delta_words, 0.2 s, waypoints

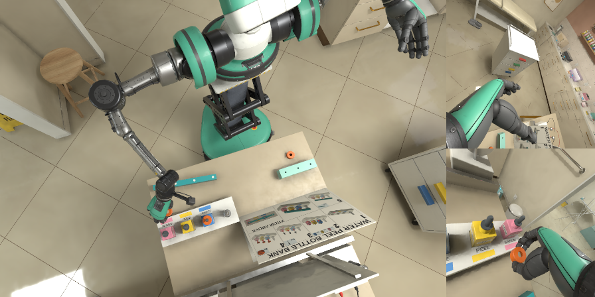R -227 1007 18, 0 100 1, -50 1 -87, 27, tips 15 26 124, 24 69 125, 6 68 125, -10 43 55, -22 42 51. L 521 566 441, 4 34 -94, -88 -44 -19, 96, tips 15 12 123, 21 -106 124, 4 -106 125, -13 -107 122, -28 -104 102. Base. Camera 1110, 0 96 27, 100 0 0

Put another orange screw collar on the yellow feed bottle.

R right 6 up 9 near 5 ccw 10 tipright 1 close 15t503530489i498483495m500485494r500499500l500500500 L right 0 B500500500
